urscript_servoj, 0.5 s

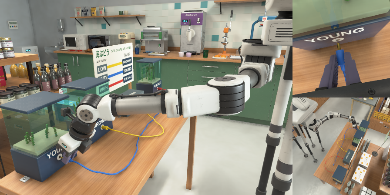R joints -82 89 96 66 -102 -54 20, 771 486 53, 51 0 -86, 0 -100 0, 13. Torso joints 617. Base. Camera 287 915 459, 40 -86 -32, -91 -42 -1
servoj([-1.4372, 1.5448, 1.6809, 1.1513, -1.7723, -0.9455, 0.3470])
rq_move(225)
set_torso([0.617])
set_base([0.000, 0.000, 0.0000])

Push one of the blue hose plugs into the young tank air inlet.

servoj([-1.4091, 1.5401, 1.6743, 1.1161, -1.7724, -0.9517, 0.3540])
rq_move(255)
